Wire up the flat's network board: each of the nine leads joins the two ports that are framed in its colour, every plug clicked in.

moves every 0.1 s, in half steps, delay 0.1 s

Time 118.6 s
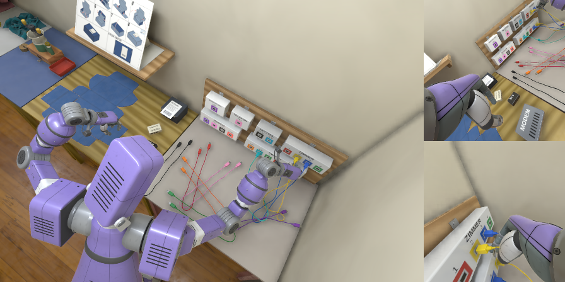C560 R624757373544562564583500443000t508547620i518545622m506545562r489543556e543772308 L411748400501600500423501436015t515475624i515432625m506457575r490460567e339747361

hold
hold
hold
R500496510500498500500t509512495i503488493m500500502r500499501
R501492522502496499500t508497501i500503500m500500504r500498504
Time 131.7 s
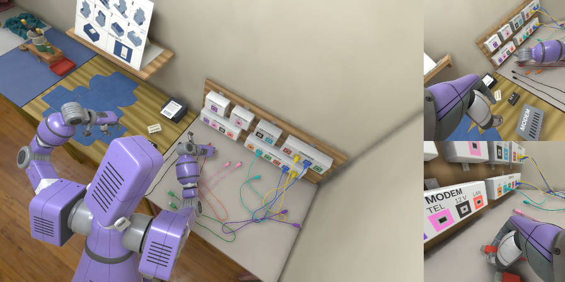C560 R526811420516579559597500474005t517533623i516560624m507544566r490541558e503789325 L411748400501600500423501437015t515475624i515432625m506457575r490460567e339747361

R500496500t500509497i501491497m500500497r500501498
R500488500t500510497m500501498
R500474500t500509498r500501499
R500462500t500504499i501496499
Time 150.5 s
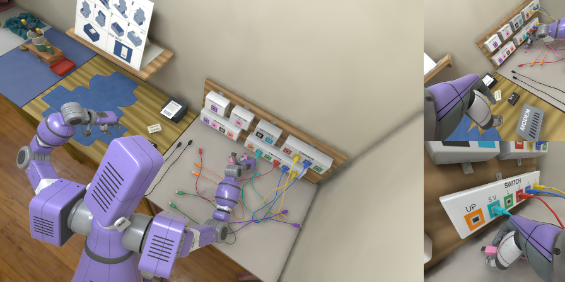C560 R579811406499572570600500502015t516526625i515569626m506544575r490540566e532786300 L411748400501600500423501437015t515475624i515432625m506457575r490460567e339747361

Rt499506500i500494500
Rt499505500i500493500
Rt499504500
Rt498506499i500492499
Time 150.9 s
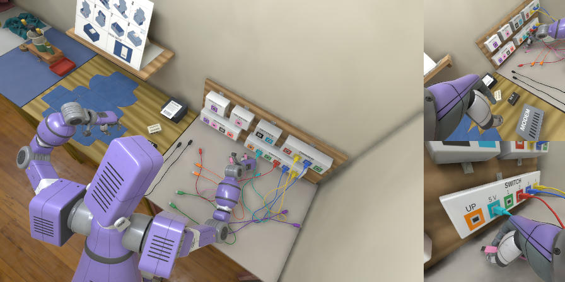C560 R579811406499572569600499502006t516533625i516563626m506544575r490540566e532786300 L411748400501600500423501437015t515475624i515432625m506457575r490460567e339747361

Rt499506499i501492499
Rt499505498i501493498m501500499
Rt500511497i502487496m501500497r500500498
Rt501518494i503481493r500500497
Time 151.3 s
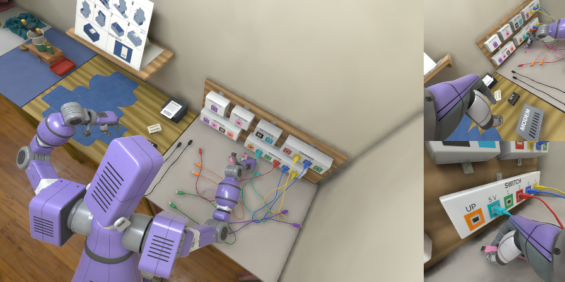C560 R579811406499572569600499502003t516534625i516561626m506544574r490540566e532786300 L411748400501600500423501437015t515475624i515432625m506457575r490460567e339747361

Ri503481493m500500497r500500497
Rt500518494m500500497r500500497
Rm500500497r500500497
Rm500500497r500500497
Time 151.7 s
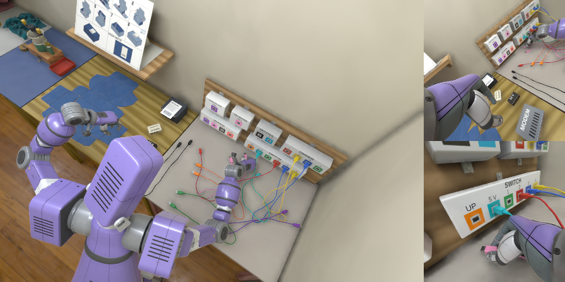C560 R579811406499572569600500502002t517535625i516560626m507544570r490540561e532786300 L411748400501600500423501437015t515475624i515432625m506457575r490460567e339747361

hold
Rm500500497r500501497
hold
Rm500500497r500501498
R496500501
R488492504m500501497r500501499
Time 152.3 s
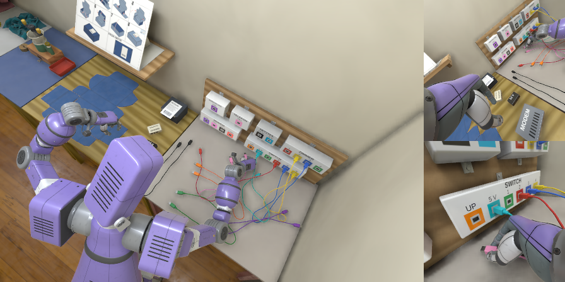C560 R579811406499572569600500502002t517535625i516560626m507544565r490541557e532786300 L411748400501600500423501437015t515475624i515432625m506457575r490460567e339747361

R475478506e503498500
R464462509t500513496i501486495r500501499
R456454511t501509497i501490497
R456454511m500500501
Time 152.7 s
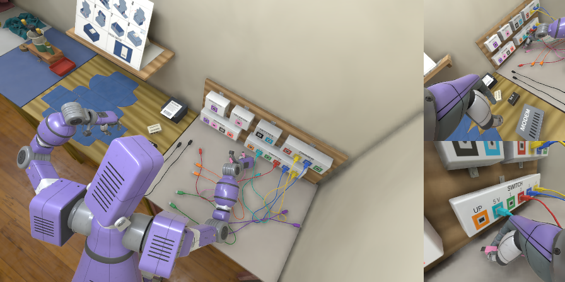C560 R574805407499572569600500502003t515534625i515560626m507545563r490542556e532786301 L411748400501600500423500437015t515475624i515432625m506457575r490460567e339747361

R470470507r500500501
hold
hold
hold
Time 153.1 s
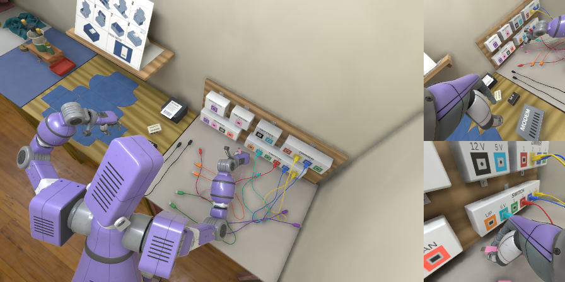C560 R568800408498572569600500502004t515534625i516560626m507545564r490543557e531786303 L411748400501600500423501437015t515475624i515432625m506457575r490460567e339747361

B501502500
B502507500
B505515500
B507523500
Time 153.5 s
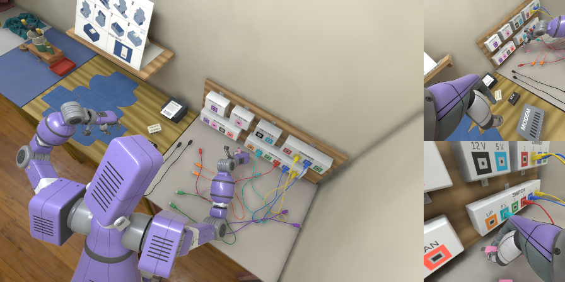C560 R567800409498572569600500502004t515534625i516560626m507545564r490543557e530786303 L410748401501600500423500437015t515475624i515432625m506457575r490460567e339747361

B508529499
B509533499
B510533499
B510532500
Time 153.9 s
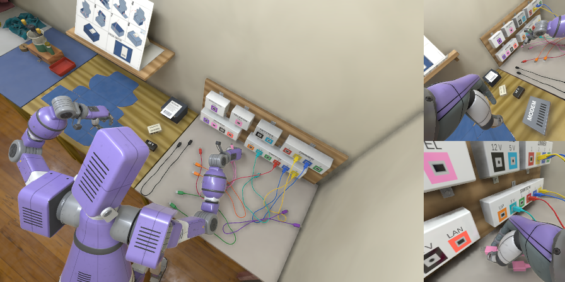C560 R555800417499572569600500502004t515534625i516560626m507545564r490543557e517786311 L398748409501600500423501437015t515475624i515432625m506457575r490460567e326747370

R501500502 B508528499
B506522499
B504514500
B502506500
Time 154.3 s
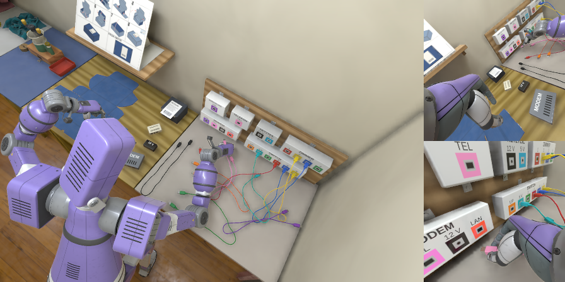C560 R546800422499572569600500502004t515534625i516560626m507545564r490543557e509786316 L389748414501600500422501437015t515475624i515432625m506457575r490460567e317747375

hold
hold
hold
hold
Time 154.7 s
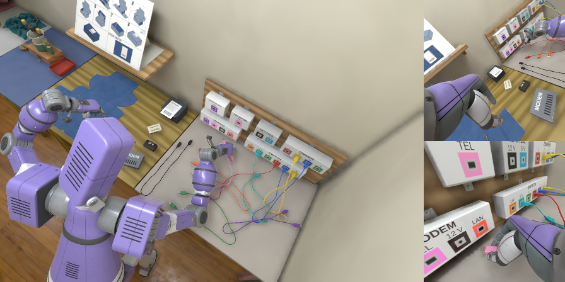C560 R547800422499572569600500502004t515534625i516560626m507545564r490543557e509786316 L390748414501600500422500437015t515475624i515432625m506457575r490460567e317747375

hold
hold
hold
R492484503500504500500t501513496i502486495
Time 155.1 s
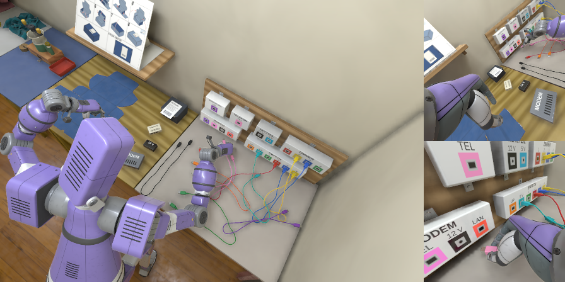C560 R547800422499572569600500502004t515534625i516560626m507545564r490543557e509786316 L389748414501600500422501437015t515475624i515432625m506457575r490460567e317747375

R485470506498512501500t501514496i502485495
R473470510498522501500t501516495i502483494r500500499
R462478513498530501500t502516495m500500499
R457486512498534501500
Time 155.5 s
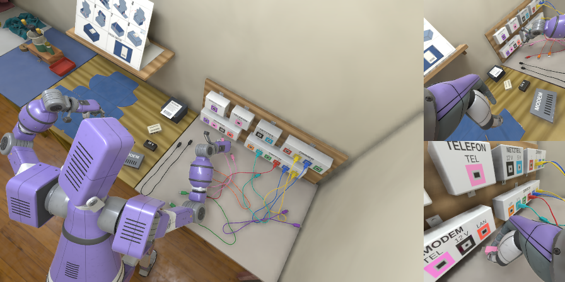C560 R542795424507573568599501488003t515534625i515560626m507545563r490543556e504787323 L389748414501600500422500437015t515475624i515432625m506457575r490460567e317747375

R457490512500536503500t502519494i503481493
R457492512501536502500t503521493i504478492
R455490514501534502500t503524491i504476490
R452488516500534500500t503526490i505473488
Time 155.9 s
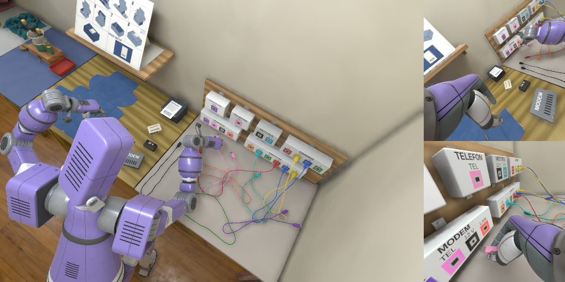C560 R534793426523573565593502464002t515535625i519560626m507545563r490543556e494786334 L389748414501600500422500437015t515475624i515432625m506457575r490460567e317747375

R450486520500536500500t503518494i501480492r499501500e454478559
R453486530500532497500t506519493i499478491
R462486539502526496500t508513496i500484494
R480492540502518496500
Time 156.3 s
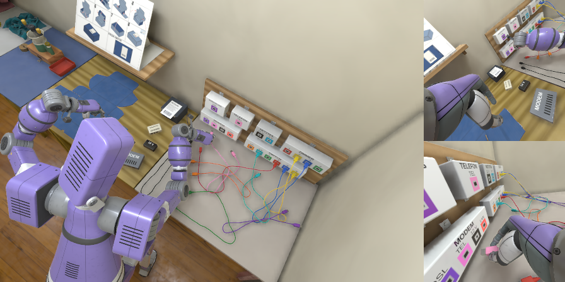C560 R525790431538572558583502444003t513535624i516560626m507545563r489543556e484781347 L389748414501600500422500437015t515475624i515432625m506457575r490460567e317747375

R498500534i502485495
R504504522
R503502508500500500500
hold
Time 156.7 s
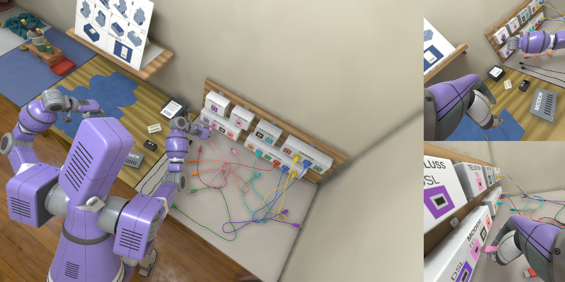C560 R525790436541571557580501441003t516534625i516560626m507545563r489543556e482777352 L389748414501600500422500437015t515475624i515432625m506457575r490460567e317747375

R500500500
hold
hold
Rt502514496
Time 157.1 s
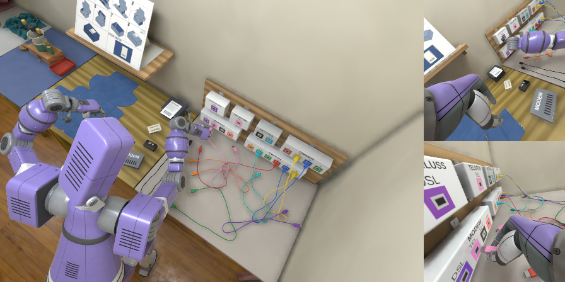C560 R525790436541571557580501441003t516534625i516560626m507545563r489543556e482776352 L389748414501600500422501437015t515475624i515432625m506457575r490460567e317747375

hold
hold
R502500499
hold
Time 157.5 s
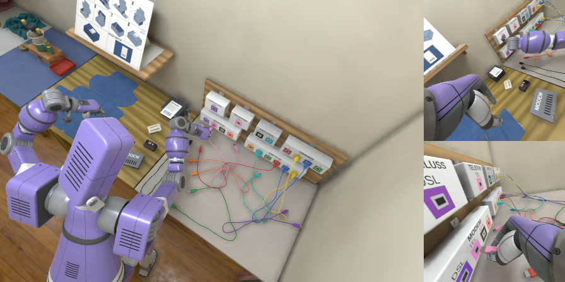C560 R525790436541571557581501441003t516534625i516560626m507545563r489543556e482776352 L389748414501600500422500437015t515475624i515432625m506457575r490460567e317747375

hold
hold
hold
hold
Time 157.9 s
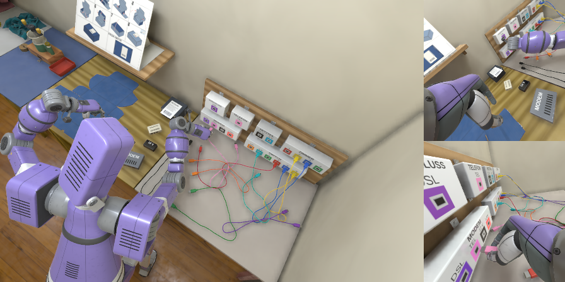C560 R525790436541571557581501441003t516534625i516560626m507545563r489543556e482777352 L389748414501600500422501437015t515475624i515432625m506457575r490460567e317747375

hold
hold
hold
hold
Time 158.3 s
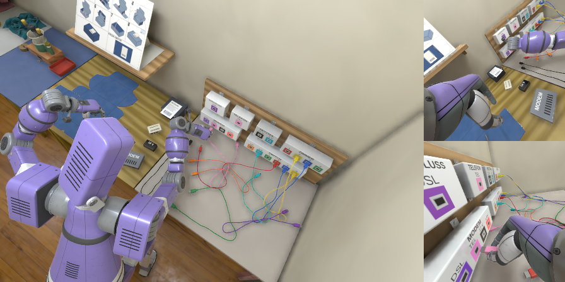C560 R525790436541571557581501441003t516534625i516560626m507545563r489543556e482777352 L389748414501600500422501437015t515475624i515432625m506457575r490460567e317747375

hold
R502500509496500498500
R505502514492500499500
R505500514
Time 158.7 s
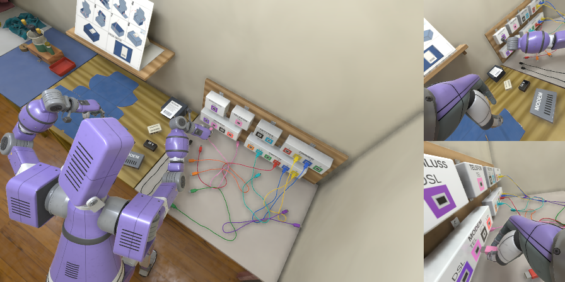C560 R526790437542572555581499441003t516534625i516560626m507545563r489543556e482775353 L389748414501600500422501437015t515475624i515432625m506457575r490460567e317747375

R504500509
R503500508
R503500508t501514496
R503498508
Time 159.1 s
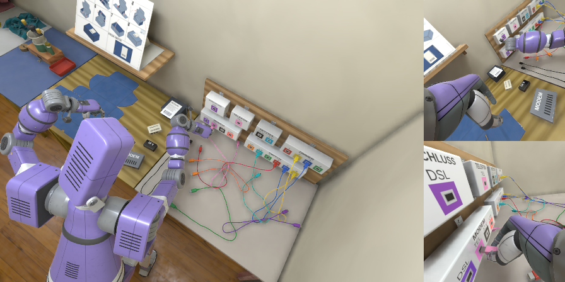C560 R527790439542573555580498441003t515534625i516560626m507545563r489543556e482773355 L389748414501600500422501437015t515475624i515432625m506457575r490460567e317747375

R505500506
hold
Rt503515495i503483494
R500500503t504518494i504480493
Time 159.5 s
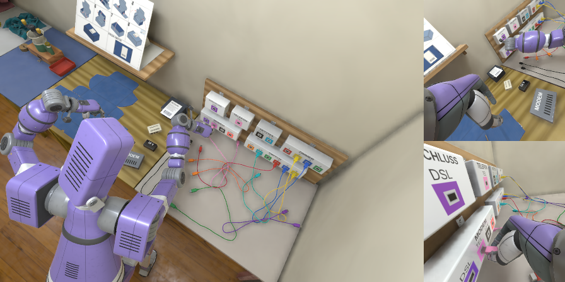C560 R527790440542573554580498441003t514535625i515560626m507545563r489543556e482772355 L389748414501600500422501437015t515475624i515432625m506457575r490460567e317747375

Rt504521492i504478491
Rt504523491i504475489
Rt504525490i504472488
Rt505527488i506470486
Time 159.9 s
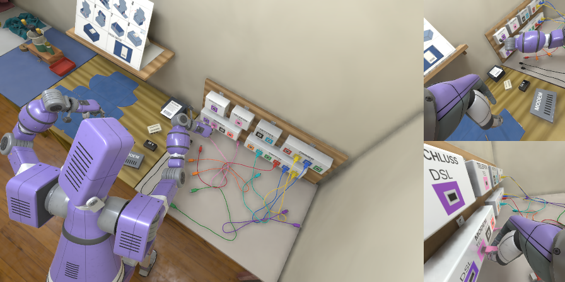C560 R527790440542573554580498441002t514536625i515560626m507545563r489543556e482772356 L389748414501600500422501437015t515475624i515432625m506457575r490460567e317747375

hold
Rt505530486i506467484
R500500507t505532485i507465482
R501498512t506533484i507465481
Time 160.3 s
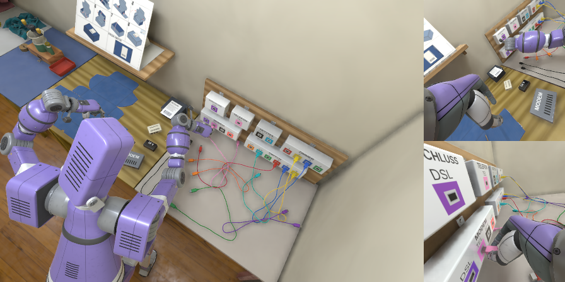C560 R527790440542573554580498441002t515536624i516560626m507545563r489543556e482772356 L389748414501600500422501437015t515475624i515432625m506457575r490460567e317747375

R501498514
R503498518
R505500516t506531485
R505500516
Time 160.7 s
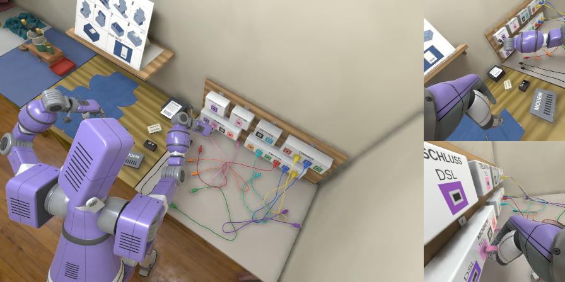C560 R528790441542573554580498440001t514537624i515561626m507545563r489543556e481769357 L389748414501600500422501437015t515475624i515432625m506457575r490460567e317747375

R504500515
R504500515502498499500
hold
hold
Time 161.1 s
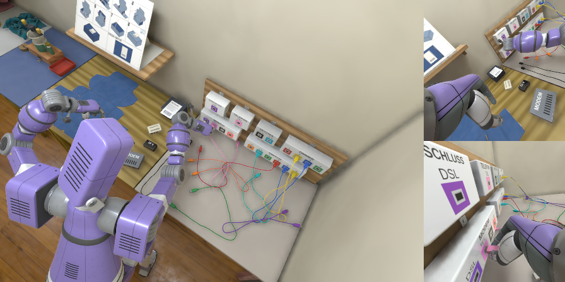C560 R528790442542573554580498440000t513538623i515562626m507545563r489543556e481768358 L389748414501600500422501437015t515475624i515432625m506457575r490460567e317747375

Rt509529486
hold
hold
R505498514
R506498515
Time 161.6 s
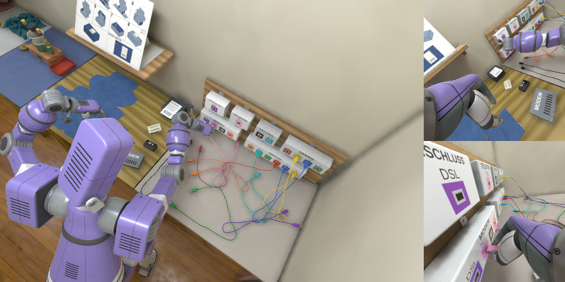C560 R528790442542573554580498440000t513538623i515562626m507545563r489543556e481768358 L389748414501600500422501437015t515475624i515432625m506457575r490460567e317747375

R506498518t506531485
R506498518
hold
R506500515
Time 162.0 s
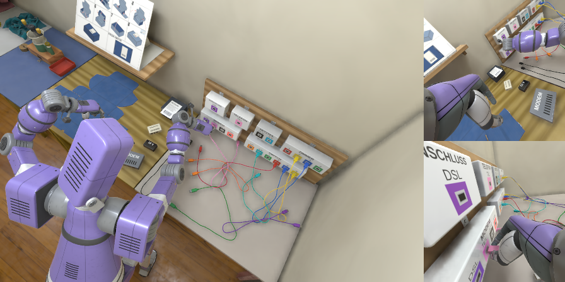C560 R528789442542573553580498440000t510539623i515563626m507545563r489543556e481767359 L389748414501600500422501437015t515475624i515432625m506457575r490460567e317747375

hold
hold
hold
R503498510
R503496508
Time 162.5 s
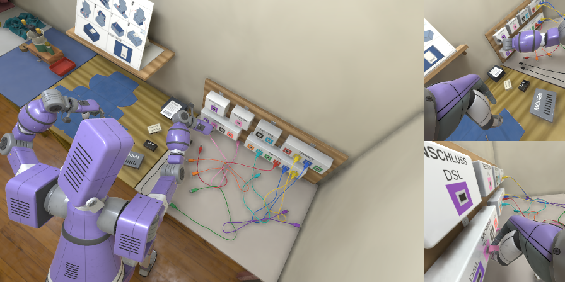C560 R528789442542573554580498440000t509539623i515563627m507545563r489543556e481767359 L389748414501600500422501437015t515475624i515432625m506457575r490460567e317747375

hold
hold
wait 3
R502496503t505516494i504480493
R499496498t501500500i500499500
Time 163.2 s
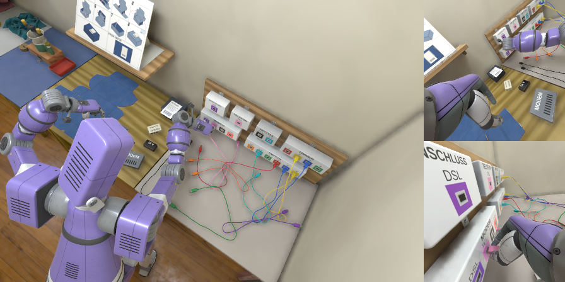C560 R528789442542573554580498440000t509539623i515563627m507545563r489543556e481768358 L389748414501600500422501437015t515475624i515432625m506457575r490460567e317747375

Rt500499500i500501500
R502498499t499498500i499501500
R500502493503498498500t500498500i500501499
R495506486506496495500t500498500
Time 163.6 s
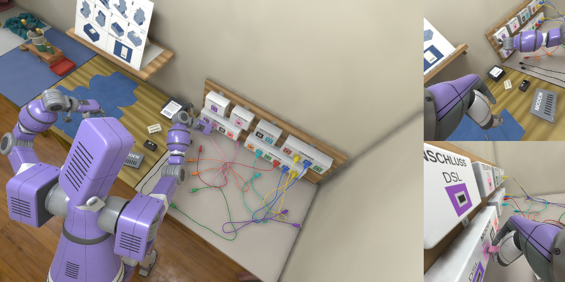C560 R528789442542572555581498441004t509537623i515566627m507545563r489543556e482770357 L389748415501600500422501437015t515475624i515432625m506457575r490460567e317747375

R494508485509496496500t502493501i499503499m500499504r500498504
R494510485509496496500t504493501i500502499r501497506
R494508485509496496500t504494501i500500499m500499508r501497507
R494510482511496494500t503497501i500498500r500499505
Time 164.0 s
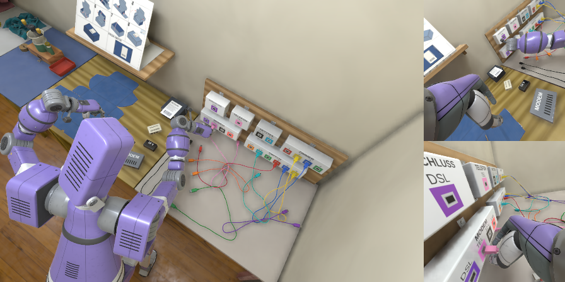C560 R527790440542568560582499443010t511531624i515568626m507544566r490541559e482775353 L389748414501600500422501437015t515475624i515432625m506457575r490460567e317747375

R495508484511496494500i500498500r500500504
R495508486509496496500t501499500m499500502
R496504491t501500500m499500502
R498502497m500500502
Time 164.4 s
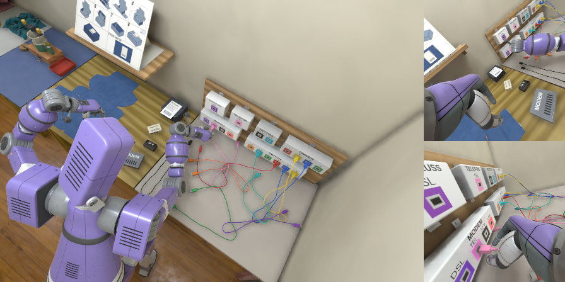C560 R525792436543562566584500446012t514528625i515566625m506543572r490540565e483782346 L389748414501600500422501437015t515475624i515432625m506457575r490460567e317747375

Rm500500502
hold
hold
R505500496
R506500495t500504500i500497500
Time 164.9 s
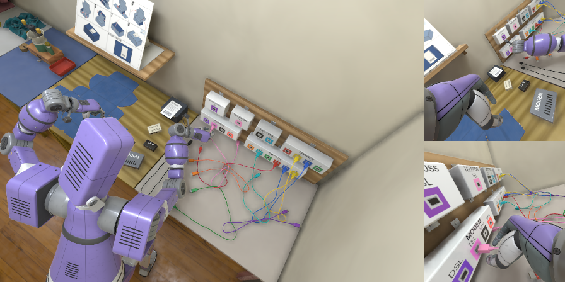C560 R526792436543562566584500446012t515528625i515566625m506543574r490540566e483782346 L389748414501600500422501437015t515475624i515432625m506457575r490460567e317747375

Rt500506500i500495500
R502500499t500506500i500495500
Rt500506500i500494500
Rt500505500i500494500
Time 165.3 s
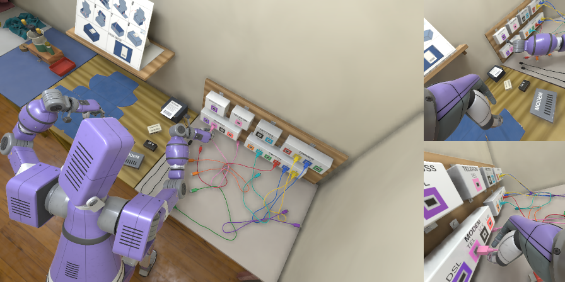C560 R526792435543562566584500445002t515535625i515561626m506543574r490540566e484782345 L389748414501600500422501437015t515475624i515432625m506457575r490460567e317747375

Rt500505500i501494500
Rt500506500i501494500
Rt500502499i500496499
Rt502512495i502488495m500501499r500500499
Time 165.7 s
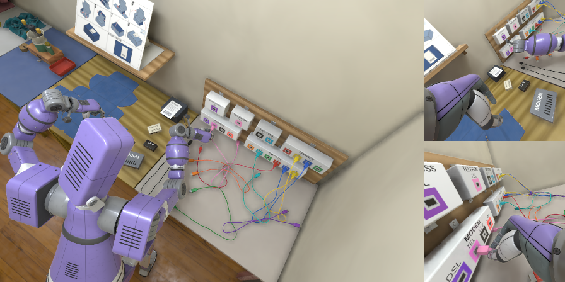C560 R526792435543562566584500445000t514537625i516556626m506543574r490540566e483782345 L389748414501600500422501437015t515475624i515432625m506457575r490460567e317747375

Rt503522490i504478490m500500497r500500497
Rt504530486i506471485
Ri505472486m500500497r500500497
Rm500500497r500500497
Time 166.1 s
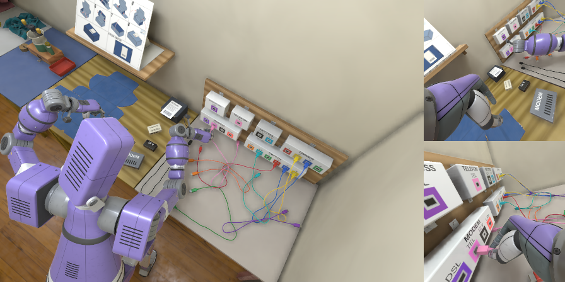C560 R526792435543562566584500445000t515539624i516555625m506543571r490540562e484782345 L389748414501600500422501437015t515475624i515432625m506457575r490460567e317747375

Rm500500497
Rm500500497r500500497
R497498502
R496498505m500500497r500501497e505494504
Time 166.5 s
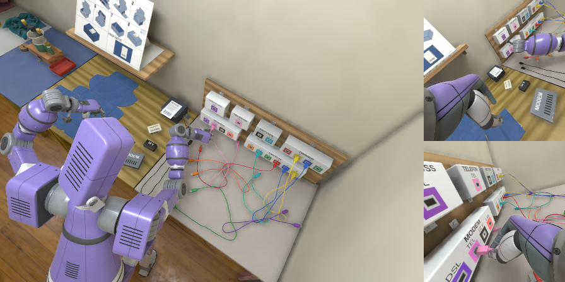C560 R526792435543562566584500445000t515539624i516555626m506544568r490540559e483782345 L389748414501600500422501437015t515475624i515432625m506457575r490460567e317747375

R496496508
R498496511m500500497r500501498
R499498516
R503500518
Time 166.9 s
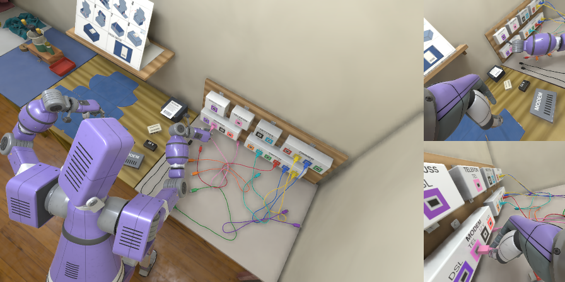C560 R526791436543562566583500445000t514540624i516556626m506544564r490542556e484781347 L389748414501600500422501437015t515475624i515432625m506457575r490460567e317747375

R504500519m500501499r500502499
R506500521
hold
R506498518502496499500
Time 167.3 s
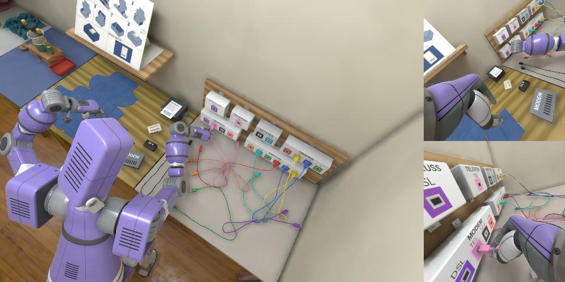C560 R526791437543562565583500444000t512541623i516556626m506545563r490543555e483780348 L389748414501600500422501437015t515475624i515432625m506457575r490460567e317747375

hold
R505500516
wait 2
R504500522
R505500526
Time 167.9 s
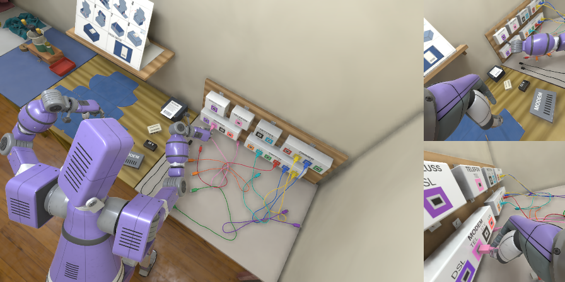C560 R526791437543562565583500445000t512542623i516556626m506545563r490544555e483780348 L389748414501600500422501437015t515475624i515432625m506457575r490460567e317747375

hold
hold
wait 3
R506502528
R507502532
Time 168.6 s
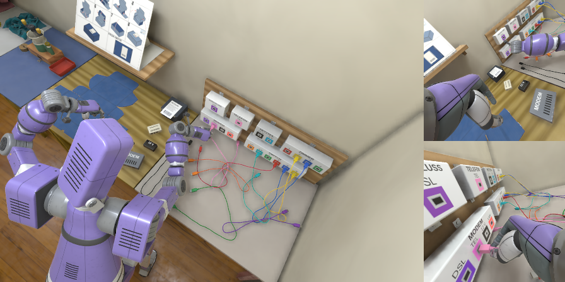C560 R526791437544563565583500444000t512542623i516557626m506545563r490544555e483779349 L389748414501600500422501437015t515475624i515432625m506457575r490460567e317747375

R506502531
hold
hold
hold
